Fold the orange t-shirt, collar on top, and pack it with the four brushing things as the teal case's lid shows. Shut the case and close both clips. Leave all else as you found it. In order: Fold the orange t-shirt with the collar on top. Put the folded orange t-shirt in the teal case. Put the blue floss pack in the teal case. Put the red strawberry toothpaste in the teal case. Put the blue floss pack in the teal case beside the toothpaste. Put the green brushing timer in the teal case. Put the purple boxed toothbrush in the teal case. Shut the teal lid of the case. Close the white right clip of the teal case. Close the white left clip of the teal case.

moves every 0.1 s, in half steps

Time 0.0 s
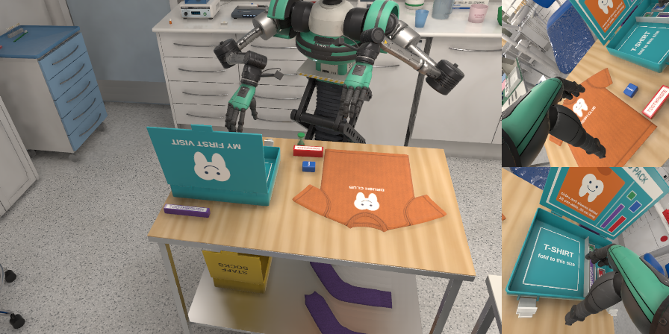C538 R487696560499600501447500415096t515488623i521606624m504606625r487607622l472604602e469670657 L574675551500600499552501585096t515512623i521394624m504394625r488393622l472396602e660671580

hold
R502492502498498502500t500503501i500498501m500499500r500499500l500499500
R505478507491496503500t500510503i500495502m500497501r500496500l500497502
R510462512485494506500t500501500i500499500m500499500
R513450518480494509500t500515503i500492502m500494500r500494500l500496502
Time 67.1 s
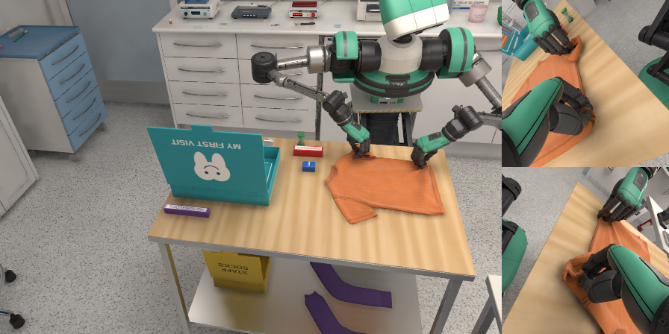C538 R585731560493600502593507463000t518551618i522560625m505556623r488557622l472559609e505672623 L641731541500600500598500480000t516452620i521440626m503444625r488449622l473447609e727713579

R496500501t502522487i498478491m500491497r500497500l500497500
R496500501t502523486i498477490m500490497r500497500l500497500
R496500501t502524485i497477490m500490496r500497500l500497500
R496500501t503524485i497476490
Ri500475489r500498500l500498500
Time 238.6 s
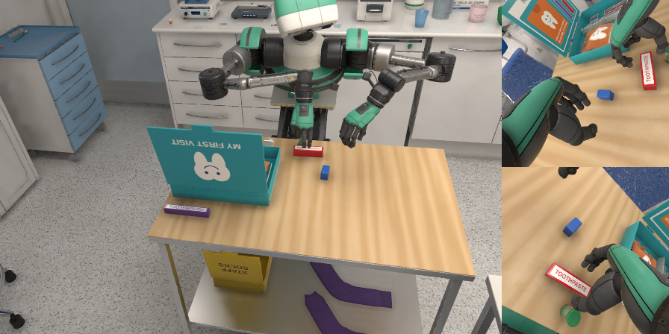C538 R541718565503597523484523404053t515514624i523583625m506582625r490540566l479539559e459671592 L576698534500600500593500537034t515478624i521429626m504429625r487429622l473426610e660668595

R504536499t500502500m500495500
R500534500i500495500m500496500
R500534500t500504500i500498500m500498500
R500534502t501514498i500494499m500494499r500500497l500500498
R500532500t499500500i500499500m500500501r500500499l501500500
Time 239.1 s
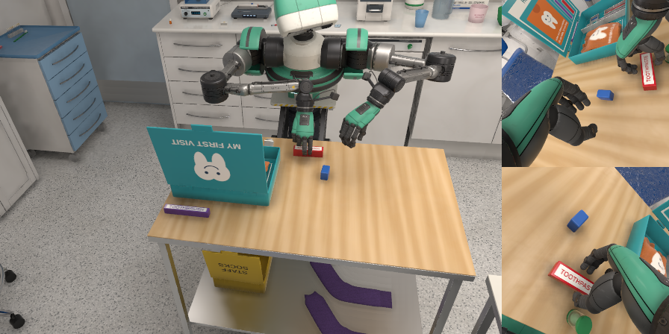C538 R541726565504597522483523404038t516523623i523576625m506575625r490540565l479539559e459674592 L576698534500600500593500537034t515478624i521429626m504429625r487429622l473426610e660668595

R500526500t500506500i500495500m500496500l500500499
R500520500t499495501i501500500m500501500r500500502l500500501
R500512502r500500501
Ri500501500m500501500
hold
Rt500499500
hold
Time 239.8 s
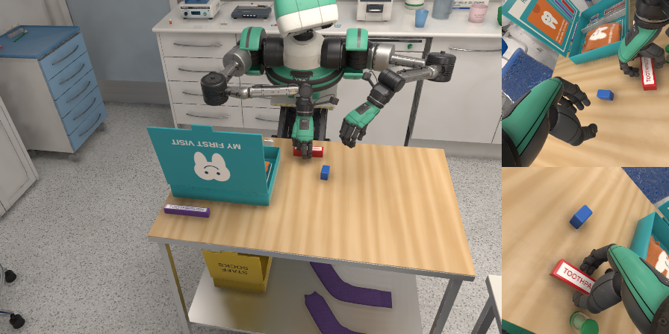C538 R541730565504597522483523404042t515519624i523575625m506575625r490540566l478539559e459677593 L576698534500600500593500537034t515478624i521429626m504429625r487429622l473426610e660668595

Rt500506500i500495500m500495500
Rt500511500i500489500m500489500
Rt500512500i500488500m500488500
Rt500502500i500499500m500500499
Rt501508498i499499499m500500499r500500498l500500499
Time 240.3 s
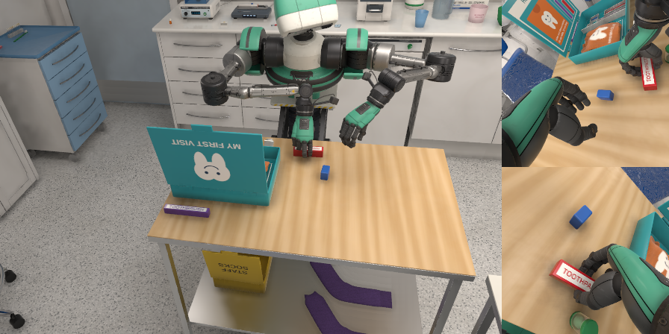C538 R541730565504597522483522404029t515524625i524568626m506569625r490540566l478539559e459677593 L576698534500600500593500537034t515478624i521429626m504429625r487429622l473426610e660668595

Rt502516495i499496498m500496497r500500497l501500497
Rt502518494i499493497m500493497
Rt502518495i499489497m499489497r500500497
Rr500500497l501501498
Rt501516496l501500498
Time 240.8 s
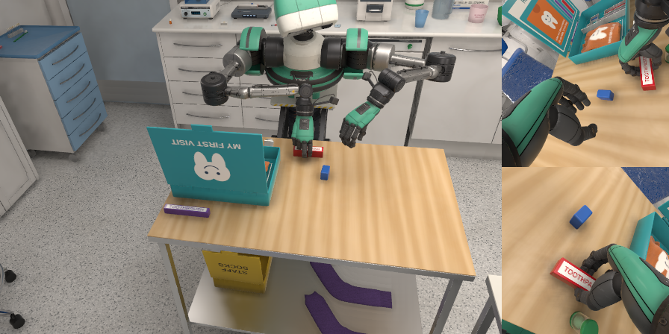C538 R541730565504597522483522404026t515527624i523568625m506568625r490540561l479540556e459677593 L576698534500600500593500537034t515478624i521429626m504429625r487429622l473426610e660668595

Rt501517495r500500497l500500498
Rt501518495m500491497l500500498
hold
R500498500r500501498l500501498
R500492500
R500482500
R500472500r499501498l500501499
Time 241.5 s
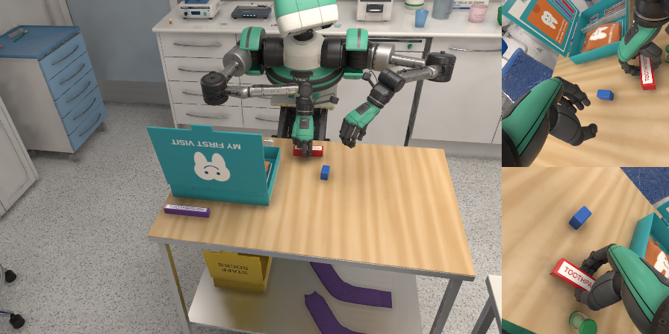C538 R541729565504597522483522404026t515527624i523568625m506568625r491541558l479540552e459676593 L576698534500600500593500537034t515478624i521429626m504429625r487429622l473426610e660668595

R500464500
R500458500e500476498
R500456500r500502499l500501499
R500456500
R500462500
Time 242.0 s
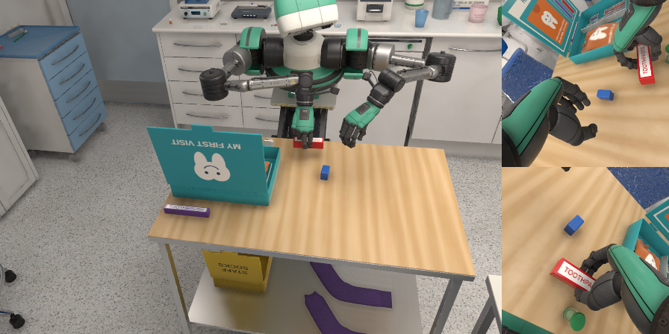C538 R541719565504597522483522404026t515527624i523568625m506568625r490543556l478542551e459671592 L576698534500600500593500537034t515478624i521429626m504429625r487429622l473426610e660668595

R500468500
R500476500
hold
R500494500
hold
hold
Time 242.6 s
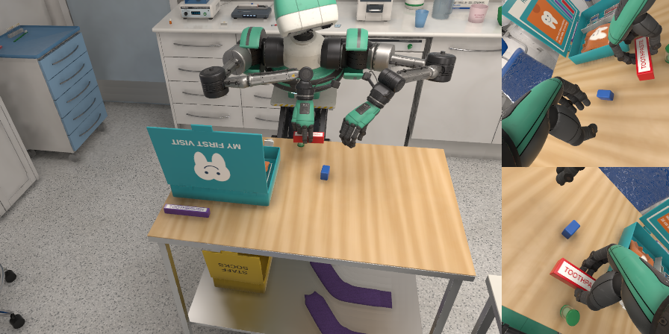C538 R541714564504597522483522404026t515527624i523568625m506568625r490543556l478542551e460669592 L576698534500600500593500537034t515478624i521429626m504429625r487429622l473426610e660668595

Lt500501500i500498500
Lt500508502i501490502m500494502r500505498l500501500
Lt500518502i502479501m500483502r501522485l503515495
Lt500529500i503471499m501472501r502532463l506530481
Lm502477500r502524454l506532463
Lt500517497m502481498r501509461l502519458
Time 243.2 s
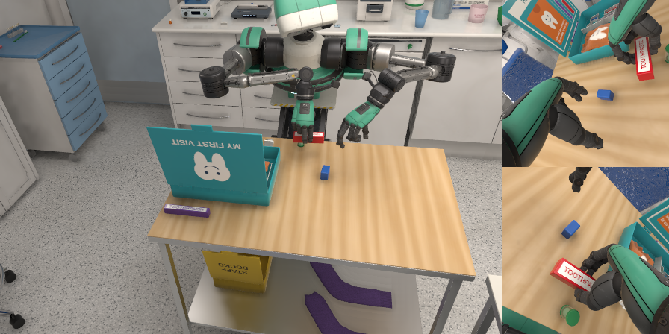C538 R541714564504597522483522404026t515527624i523568625m506568625r490543556l478542551e460669592 L576698534500600500593500537088t515504625i524399626m505403627r489460587l478456590e660668595

Lt500508498i500495499l501505473
Li500497499l501500489
hold
R496492501500498500500 Lt500499500i500499500m500501500r500500499l501500498
R488478500500494500500 L498500500500504500500t500499500m500501500
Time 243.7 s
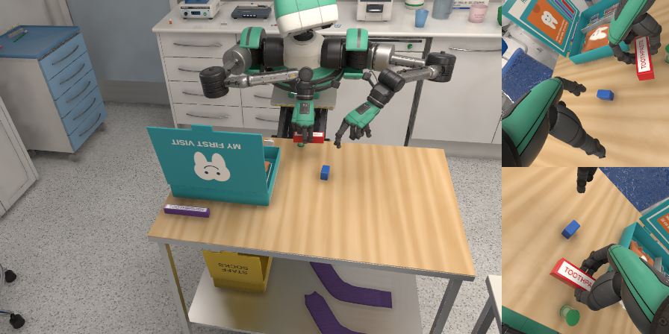C538 R541714565504597522483523404026t515527624i523568625m506568625r490543556l478542551e459669592 L576698534500600500593500537096t515512623i524395624m506394625r490460567l479462563e660668595

R474466498500490500500 L496500499500506500500t500497501i500503501m500503500l500499497
R462462494500484500500 L494500497500510500500l500500498
R448468494500478500500 L492500497500512500500t500496501i500503501m500501500l500500498
R438476493498470500500e437494541 L490502497500514500500t500492502i500503501m500502501r500500499
R430484493500468500500e428500550 L488504498500516500500t500497500i500501500m500503500r501500500
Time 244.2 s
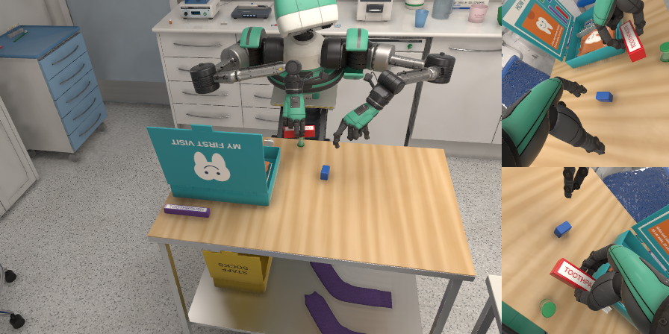C538 R531706563500597522498522403026t515527624i523568625m506568625r490543556l478542551e449667598 L574698534500600500596500528094t515506625i524398626m506397625r490460566l478461560e658668593

R424486492500466500500e431504554 L488504498500516500500t500498500i500503500m500505500
R422490494500466500500e434510559 L488504498500516500500t500498499i500501499
R420492492500466500500e436512563 L486504498500516500500i500499499m500504500
R420494492500468500500e444508562 L486506498500516500500t500496500i500502498m500505500r499500500
R420498492500468500500 L486508500500516500500t500496501i500495499m500503500
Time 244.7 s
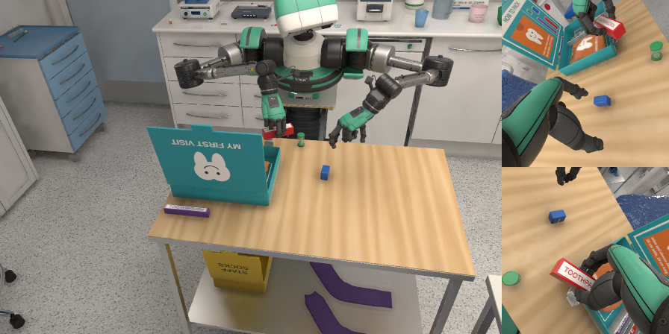C538 R511704562494597522527523406026t515527624i523568625m506568625r490543556l478542551e433669613 L571700533500600500599500515083t515502624i523405627m506403625r490460566l479461560e655669589

R421498490500466500500 L486506498500516500500t500497500i500493498
R423498490500466500500 L484508498500516500500i501499499m500503500
R423498490500466500500 L482510497500516500500t500498499i500509499m500504500
R423500490500466500500 L480512499500518500500t500499500i500507499
R423500490498466500500 L480512497500518500500t500498500i500503498m500503500
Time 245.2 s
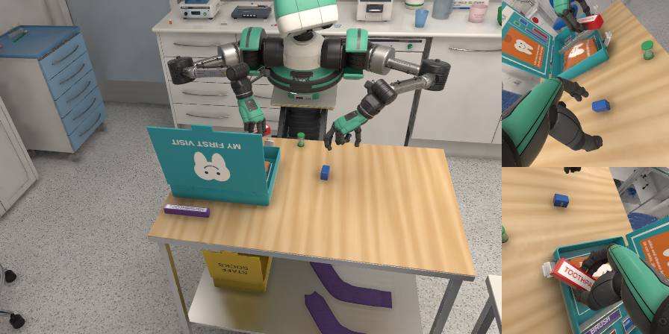C538 R492704559488597519553523418026t515527624i523568625m506568625r490543556l478542551e425671626 L567702532500600500600500500074t515498624i523409627m506408625r490460566l479461560e651670584

R423500490498466502500 L480514497500518500500t500496500i500493499
R423500490500468502500e487498530 L482516497500518500500t500490501i500497501m500505500r500500499l500500499
R422502492500468502500t500518495i499491498e490496527 L482516499500518500500t500498500i500504500m500502500r501500500l501500500
R424502492500466500500 L482518497500516500500t499500500i500506500m500502500
R426502493500466500500 L484520498500516500500t500501500i500498500m500501500r500500501
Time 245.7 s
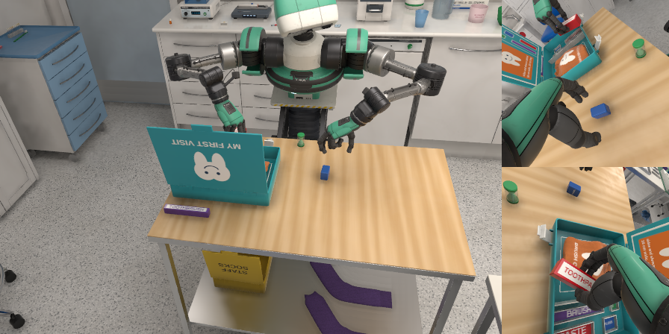C538 R472704557483597515574522436026t514527624i523568625m506568625r490543556l478542551e422672634 L562706532500600500599500485067t515493625i523410626m506412625r491460566l479461559e646672580

R424504492500466500500 L484520498500514500500t500494500i500497500m500504500r499500499l500500499
R420506494500466502500 L484522498500512500500t500501500i500501499m500501500r499500500l499500500
R418510496500466502500 L484526498500510500500t500502500i500505499m500499500
R420512496500466502500 L484530498500510500500i500506500l500500501
R430518497500466500500 L486532498500510500500e487506492
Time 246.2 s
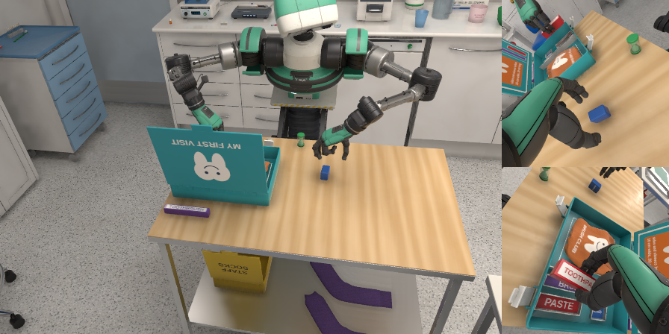C538 R453707556480597509589522460026t514527624i523568625m506568625r490543556l478542551e421673636 L558712531500600500597500475066t515493625i523411625m506413625r490460566l478461560e642675576

R441522501500466500500 L490536498500510500500i500502500l501500500
R455532503500472502500 L496540499
R469544505500482502500 L500546500
R483552505500490502500 L502544500
R491550507 L500538500
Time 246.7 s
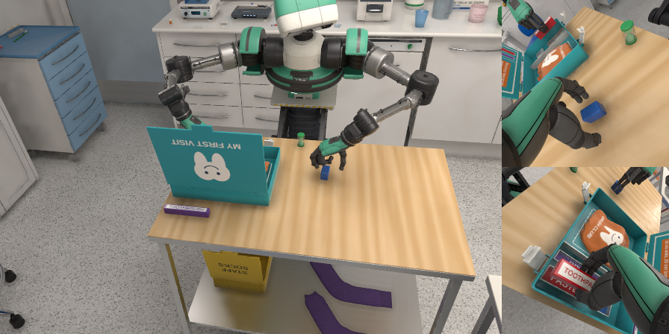C538 R442714556478597505595522479026t514527624i523568625m506568625r490543556l478542551e421676636 L557722531500600501595500470066t515494625i523413625m506413625r490460566l479461560e640678576

R497536506500498500500 L500526502
R499518504 L500514502
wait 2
Rt502518495
hold
L500498500500502500500
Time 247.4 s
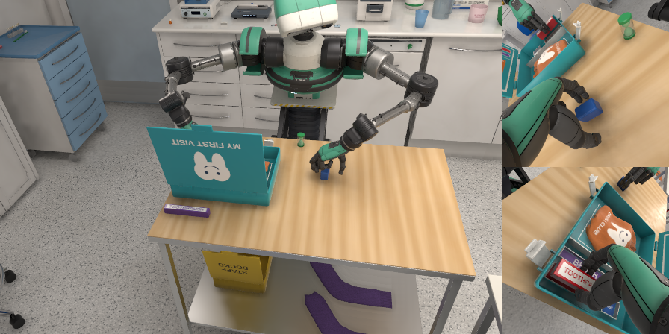C538 R442721557478597505595522480026t514527624i523568625m506568625r490543556l478542551e421677637 L557727531500600500596500470066t515494625i523413625m506413625r490460566l479461560e640679576

hold
R500496500
hold
hold
hold
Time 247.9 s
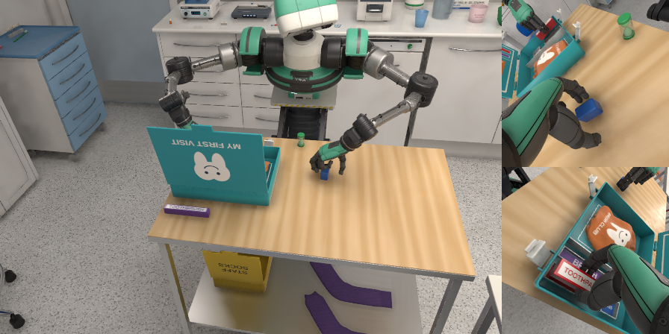C538 R441720557478597505595522480026t514527624i523568625m506568625r490543556l478542551e421677637 L557726530500600500595500470066t515494625i523413625m506413625r490460566l479461560e640679576

R500506500
R500512502e497494504
R500516502e497494506
R497514504500502500500e499500506
R498514502
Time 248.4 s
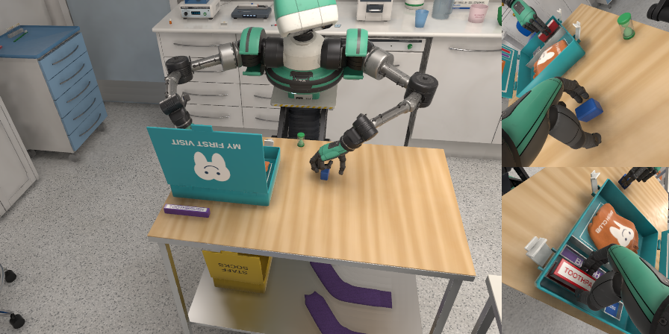C538 R441724557478597505595522479026t514527624i523568625m506568625r490543556l478542551e421676638 L557726530500600500595500470066t515494625i523413625m506413625r490460566l479461560e640680576

R497512504
R500510502
hold
R500500500
hold
hold
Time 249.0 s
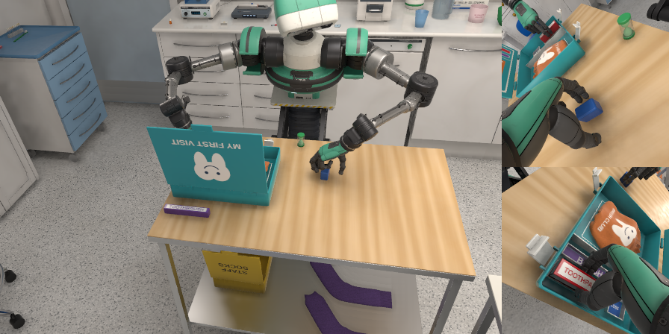C538 R441725557478597505595522479026t514527624i523568625m506568625r490543556l478542551e421677638 L557726531500600500595500470066t515494625i523413625m506413625r490460566l479461560e640679576

R500500500t503518495m500490496
R498504498
R498506498
R500506500
R502506502
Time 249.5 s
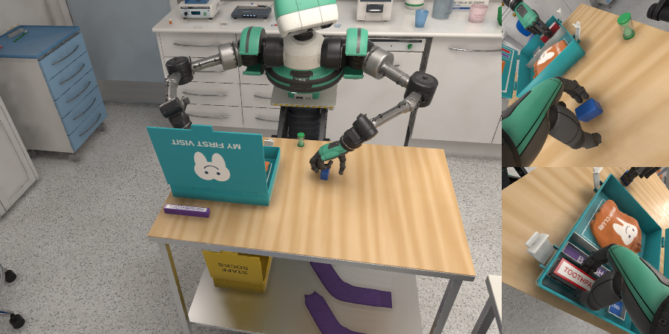C538 R441727557478597505595522479026t515527624i523568625m507568625r490543556l478542551e421677638 L557726530500600500595500470066t515494625i523413625m506413625r490460566l479461560e640679576

R502506502
hold
R500500500
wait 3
R500498498
hold
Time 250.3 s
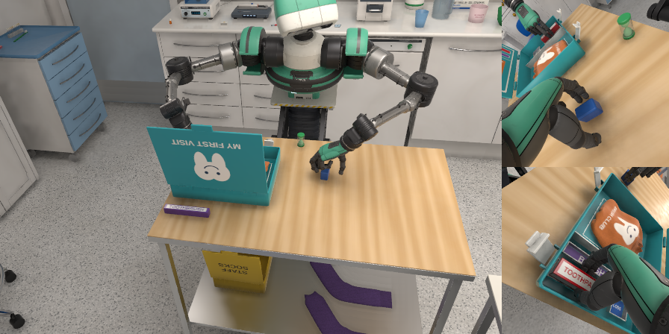C538 R441727557478597505595522479026t515527624i523568625m507568625r490543556l478542551e421678638 L557726531500600500595500470066t515494625i523413625m506413625r490460566l479461560e640679576

R500500498
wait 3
Rt501514497i500493499m499493498
Rt500505499i500498499m500498499
Rt500499500i500501500m500501500
Rt500499500
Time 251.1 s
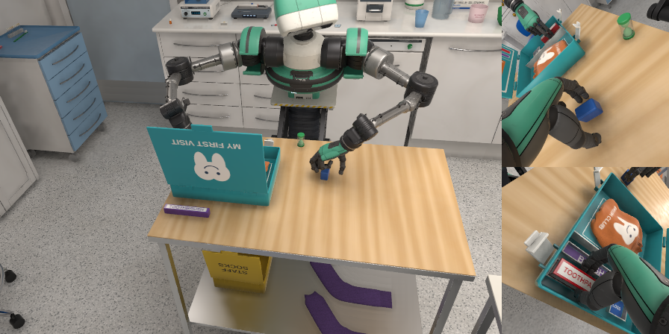C538 R441727557478597505595522479028t515526624i524569625m507568625r490543556l478542551e421678638 L557726531500600500595500470066t515494625i523413625m506413625r490460566l479461560e640679576

Rt500499500i500502500m500502500
Rt500499500m500502500
Rm500502500
hold
hold
hold
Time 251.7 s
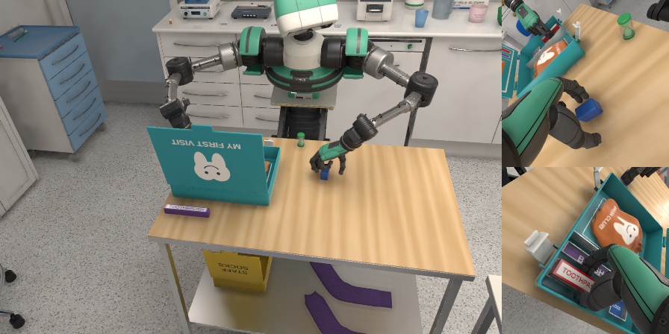C538 R441727557478597505595522479032t515524624i524571625m507571625r490543556l478542551e421678638 L557726530500600500595500470066t515494625i523413625m506413625r490460566l479461560e640679576

R500492500 L510498498
R500486500 L519498495
R502480500 L521494493
R502476500 L519492495
R502474500t500499500r500498502l500499502 L515490496
